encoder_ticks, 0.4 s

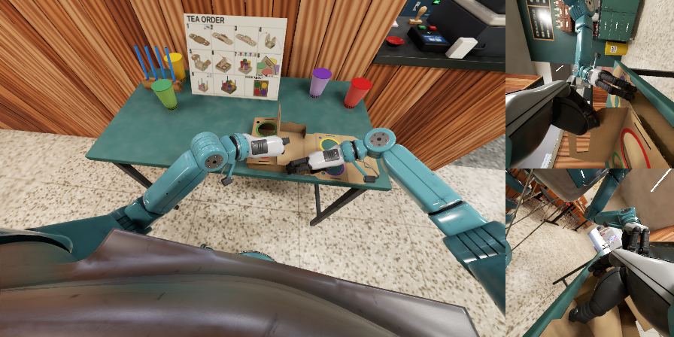R joints 47 35 -50 85 105 -69 -90, 458 -97 33, 9 38 -92, -33 88 33, 82, tips 14 -1 124, 21 96 125, 5 96 126. L joints 21 20 -35 123 36 -47 -52, 475 2 130, 72 -25 -65, -1 93 -37, 0, tips 15 -38 124, 21 -48 125, 4 -51 125. Torso joints 274. Base. Camera 146 13 533, 50 10 -86, 20 -98 0
2582,2451,1484,3012,3240,1269,1027,82,14,-1,124,21,96,125,5,96,126,2292,2274,1655,3442,2453,1512,1457,0,15,-38,124,21,-48,125,4,-51,125,274,0,0,2048

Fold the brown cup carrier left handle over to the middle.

2564,2452,1493,3009,3240,1297,1036,88,17,-7,123,21,96,125,3,96,125,2292,2273,1655,3440,2454,1514,1457,0,24,-75,103,18,-22,110,6,-34,114,273,0,0,2048
